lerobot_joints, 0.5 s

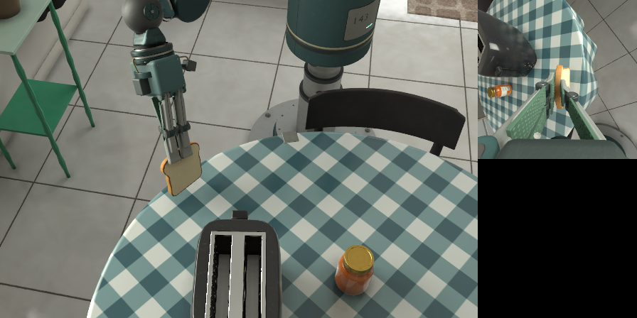R joints 78 36 149 30 75 -1, 343 -759 147, 53 -15 -84, -84 -19 -50, 11. Torso joints 188. Camera 1060 -1045 1081, -52 33 -79, 55 83 -2
{"j1.pos": 77.9, "j2.pos": 35.8, "j3.pos": 148.8, "j4.pos": 30.1, "j5.pos": 75.3, "j6.pos": -0.7, "grip.pos": 7, "t1.pos": 188.1}

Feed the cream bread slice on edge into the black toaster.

{"j1.pos": 75.9, "j2.pos": 33.6, "j3.pos": 145.5, "j4.pos": 27.4, "j5.pos": 74.5, "j6.pos": -2.3, "grip.pos": 7, "t1.pos": 188.2}
